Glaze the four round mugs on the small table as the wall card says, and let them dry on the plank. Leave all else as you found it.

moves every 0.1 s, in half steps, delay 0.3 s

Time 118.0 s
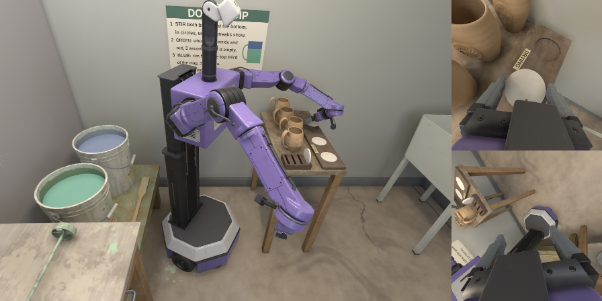C536 R557662382514582555472556422094e506577411 L651695604473572564592499539086e590623586

hold
L500518498
L500534498500500498500
L500540498
L502534500
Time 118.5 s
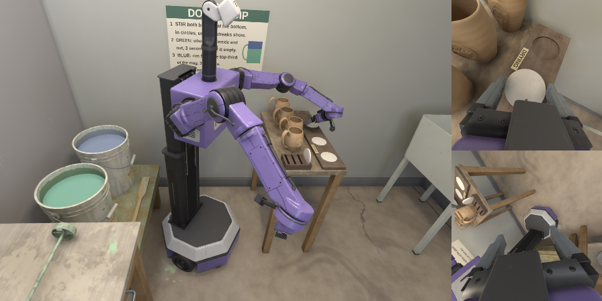C536 R557662382514582555472556422094e506577411 L652696605474571566593500537086e590625585

L502524500
L500516500
hold
L500504498498500500510
L500502500
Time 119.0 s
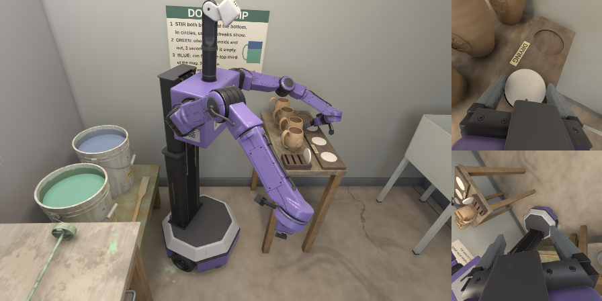C536 R557662382514582555472556422094e506577411 L652703604474571565593500537086e590630581

hold
hold
hold
hold
L496468496500498500500
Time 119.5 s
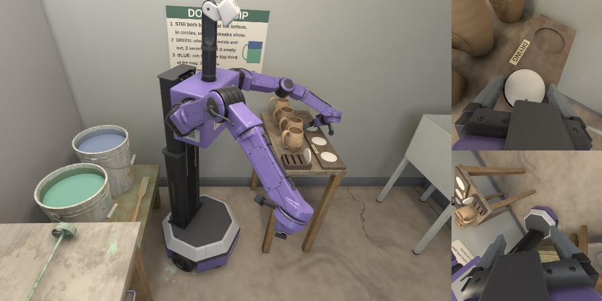C536 R557662382514582555472556422094e506577411 L652704604475571565593499537094e590631581

L491436493498494496500
L486406481493486487500
L477396472488480477500
L474392462485476469500
L472392456483472465500e460436588
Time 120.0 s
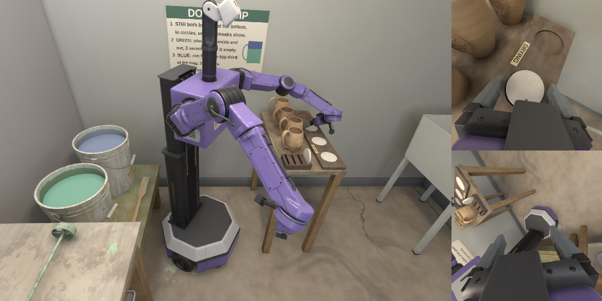C536 R557662382514582555472556422094e506577411 L652700604474572565593499538094e590627584

L474392454483472465500
L473394452481472466500
L471402448481472466500
L468416439481472464500
L461440425481472464500
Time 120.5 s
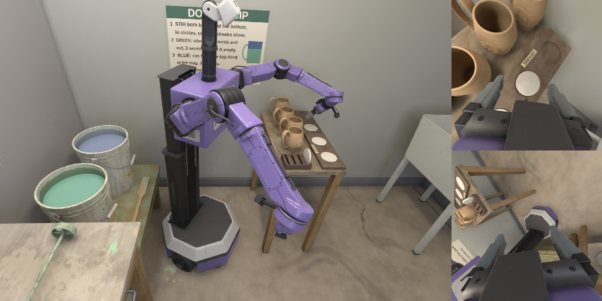C536 R557662382514582555472557422094e506577411 L647678596481583553583485553094e584611602

L455462410481474464500
L450484396481476464500
L447498386479476464500
L445506381479476464500
L443508379477476464500
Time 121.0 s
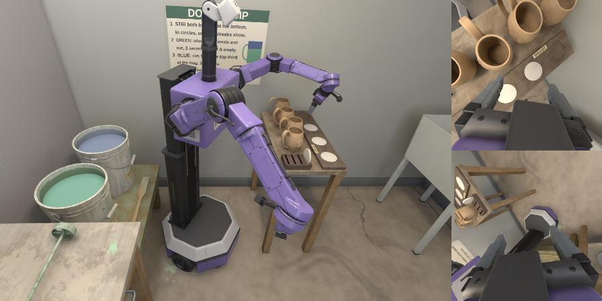C536 R557662382514582555472557422094e506577411 L639661580498593537563473572094e575607614

L442510377479476464500
L442512377477478464500e516516482
L444512375476478462500
L444512377476478462500
L444512377478478462500
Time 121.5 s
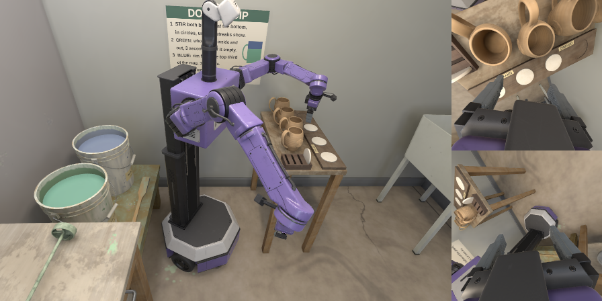C536 R557662382514582555472556422094e506577411 L628662558517595525544470585094e575609615

L447514380479478464500
L452526390477478464500
L459542405475478464500
L469566427473480464500
L479584446473482464500e524550456
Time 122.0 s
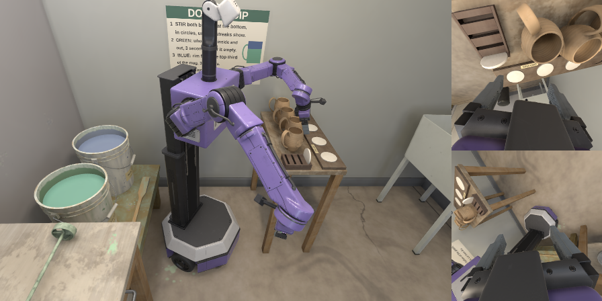C536 R557662382514582555472556422094e506577411 L616665529542589515519475595094e583611603

L486594461473484464500e515560462
L489594471475486468500
L492574479479488474500
L495552486484492483500
L497528492491496491500
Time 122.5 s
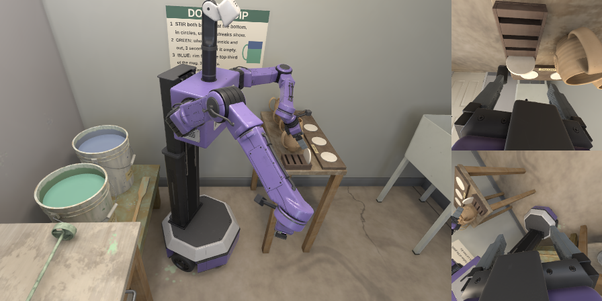C536 R557662382514582555472556422094e506576411 L610678516561579507502489599094e588618594

L500516498
hold
hold
hold
hold
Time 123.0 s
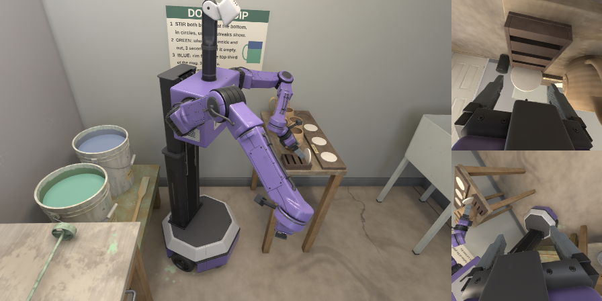C536 R557662382514582555472556422094e506576411 L609689513570571503495500600094e589625589

L516520503500498498500
L532538503500498496500
L539548504
L536542503
L530532503
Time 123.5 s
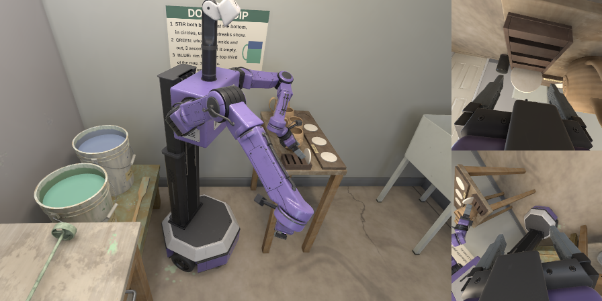C536 R557662382514582555472557422094e506576411 L610690513571571503495500600094e589625589

L524526502
L516516501
hold
hold
hold
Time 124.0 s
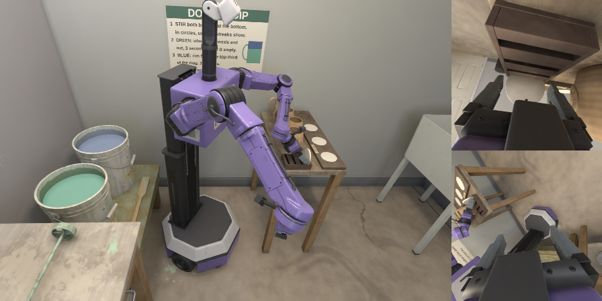C536 R557662382514582555472556422094e506576411 L617698514572570504494500600094e588629589

L498500502502500500460
L500500502502500500460
L500500500500500500460
L500500500500500500490
L500500500500500500490
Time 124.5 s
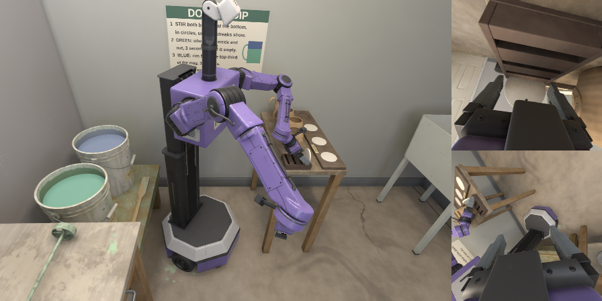C536 R557662382514582555472556422094e506576411 L618699514572570504494500600086e588630589

L500500500500500500490
hold
hold
hold
hold
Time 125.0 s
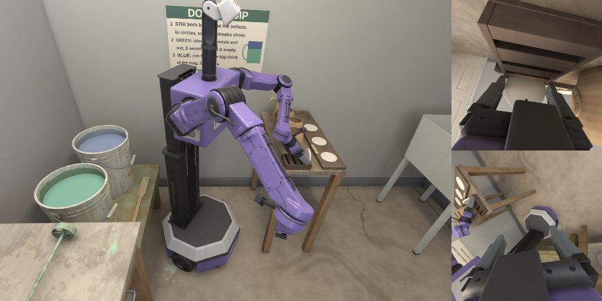C536 R557662382514582555472556422094e506576411 L618699514572570504494500600086e588630589

L500464502
L505428508502502504500
L518402522509506509500
L534398543516512517500
L550402560520516522500
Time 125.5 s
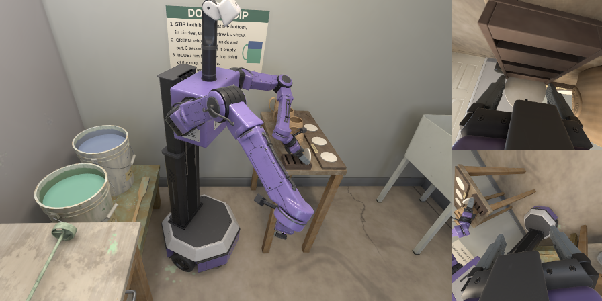C536 R557662382514582555472556422094e506576411 L618697514571570504495500600086e588627590

L559402569523520526500
L563406574525520528500e468464563
L562410579525522530500e469464551
L558420587525522530500e470470545
L553432596525524530500e471472539
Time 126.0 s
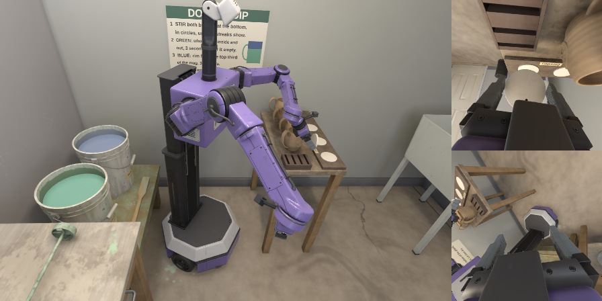C536 R557662382514582555472557422094e506576411 L626678523563578506504489599086e585618601

L546452610525524530500e468484543
L539470621525526530500
L534484631525526530500
L533488636525528530500
L531490636525528530500
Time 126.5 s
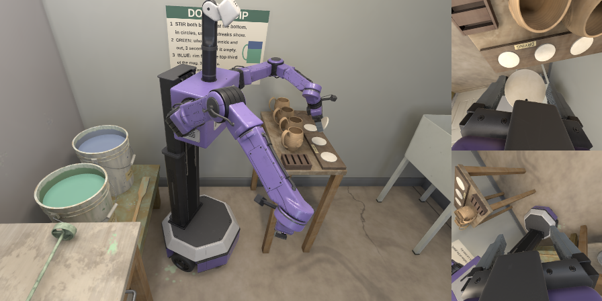C536 R557662382514582555472557422094e506577411 L639661544544589513527473593086e576612613

L531490636525528530500
L533490636527528530500
L533490636527528530500
L533492636527528530500
L533492636527528530500
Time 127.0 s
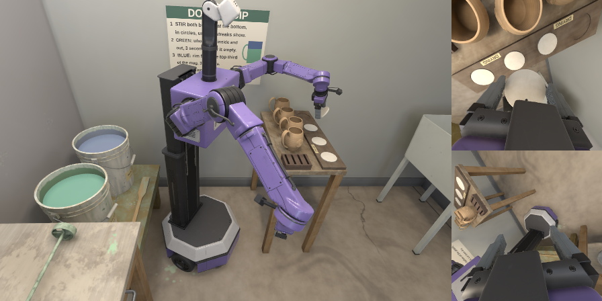C536 R557662382514582555472557422094e506577411 L645659570528594521549467581086e571611619

L535490635527528530500
L535490635527528530500
L530500630525528530500
L523512622527528530500
L514536607527528528500e513512487
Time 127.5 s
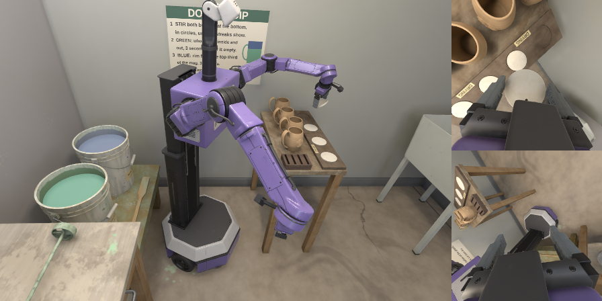C536 R557662382514582555472556422094e506577411 L652658599513593534571468563086e571609619

L503560592527530528500
L491584577527532528500
L484602568527532528500
L479610560525532528500
L477612558525532528500
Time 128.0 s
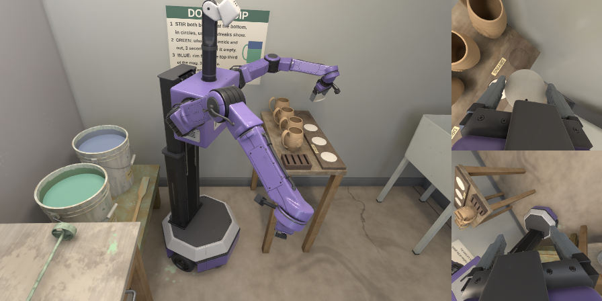C536 R557662382514582555472556422094e506576411 L656662624501587548588476541086e574610616

L479608556523530528500
L481600552521528526500
L485578538516522521500
L488552527511516513500
L493528513
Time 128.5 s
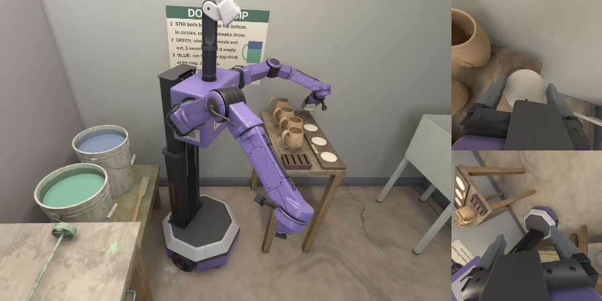C536 R557662382514582555472556422094e506576411 L652685638497577564598490516086e575616615

L495512507502504502500
hold
hold
hold
L500516500
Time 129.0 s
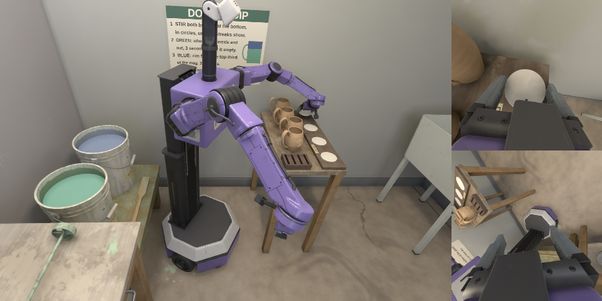C536 R557662382514582555472556422094e506576411 L650696644497571570600500504086e577620613

L500532498498500500500
L498538498
L498532500
L500522500
L500514500
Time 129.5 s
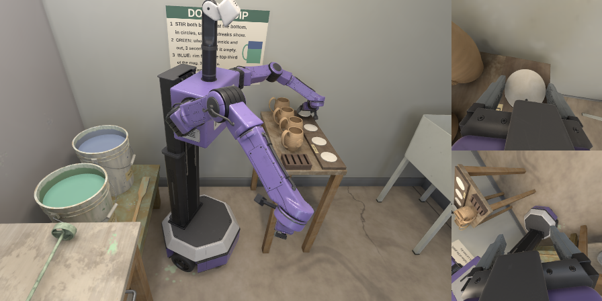C536 R557662382514582555472556422094e506576411 L650700643497571570600500504086e578622612

hold
L500502500498500500510
hold
hold
L500500500500500500500
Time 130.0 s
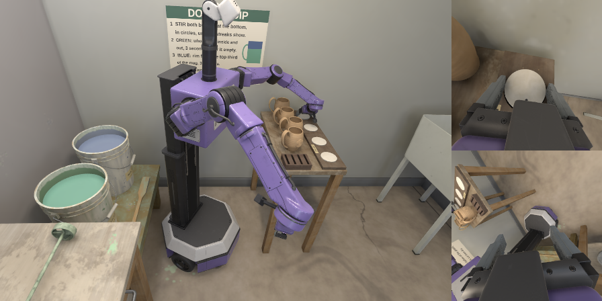C536 R557662382514582555472556422094e506576411 L650704644497572570600500504086e578624611

hold
hold
L500468500
L500434500500500500460
L498400500500500500460
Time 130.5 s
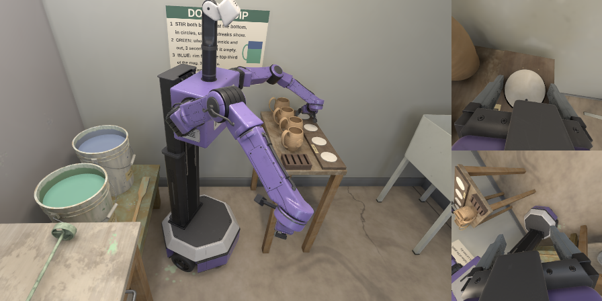C536 R557662382514582555472556422094e506576411 L650704644497572569600500504094e578624611

L498384500500500500468
L498374500e469466535
L498372500
L496378498502502498500
L492388497506502495500
